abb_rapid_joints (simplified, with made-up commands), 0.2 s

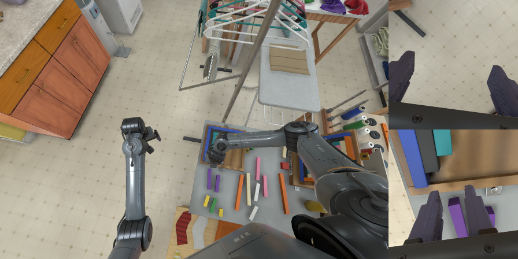R joints 36 38 -88 92 -54 -41 -19, 300 -179 953, 0 0 -100, -52 -86 0, 30. L joints 16 -5 -18 87 3 -104 16, 502 100 1129, 0 0 -100, 0 100 0, 94. Torso joints 756. Base. Camera 211 -23 1864, 33 -15 -93, -41 -91 0
T_ROB_R: MoveAbsJ [36.5,37.7,-88.0,91.9,-53.9,-40.7,-19.2], v10, fine, tool0;
T_ROB_R: g_MoveTo 30.5;
T_ROB_L: MoveAbsJ [15.9,-4.6,-17.8,87.0,2.6,-103.6,15.8], v10, fine, tool0;
T_ROB_L: g_MoveTo 94.0;
Set_torso [756.4];
Set_base [0.0,0.0,0.0];

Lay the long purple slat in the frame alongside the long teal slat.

T_ROB_R: MoveAbsJ [34.0,35.8,-91.3,96.4,-52.8,-46.4,-15.8], v300, fine, tool0;
T_ROB_L: MoveAbsJ [15.9,-4.6,-17.8,87.0,2.6,-103.5,15.8], v10, fine, tool0;
Set_base [-0.2,-0.1,0.0];
